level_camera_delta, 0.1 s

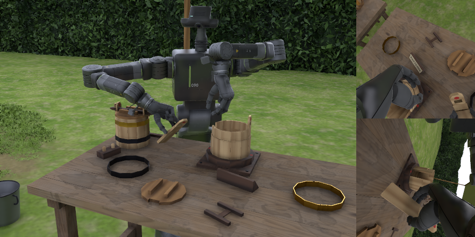R -30 474 1311, 40 61 -68, 80 13 59, 39, tips 15 19 125, 24 73 126, 6 73 125, -10 43 56, -22 42 51. L 133 364 1256, -43 87 25, -62 -48 61, 21, tips 15 -29 125, 23 -65 125, 6 -65 125, -10 -40 66, -21 -39 60. Base. Camera 638, 0 31 95, 100 0 0

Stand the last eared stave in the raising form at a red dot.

R536493501492484501485t501511498i500494499m500493498r500500500l500500500 L473504498505510514499t500500500i500500500m500501500r500500500l500499499 B500500500
